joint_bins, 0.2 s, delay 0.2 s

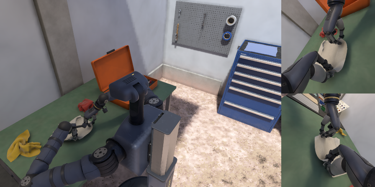R joints 80 44 -84 117 72 -52 17, 480 -43 848, 4 7 -100, 52 85 8, 0, tips 16 41 122, 24 55 124, 6 54 124, -10 43 56, -22 42 51. L joints 71 49 -72 122 63 -66 30, 480 96 855, 2 -1 -100, -73 68 -2, 1, tips 14 -33 125, 24 -48 125, 6 -50 125, -10 -43 56, -22 -42 51. Torso joints 567. Base. Camera -342 559 1803, 45 -68 -58, -83 -55 1

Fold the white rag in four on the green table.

134 128 135 132 128 123 139 0 128 128 128 128 128 128 128 128 128 128 128 128 128 128 128 136 133 133 130 136 129 128 0 128 128 128 128 128 128 128 128 128 128 128 128 128 128 128 128 128 128 128
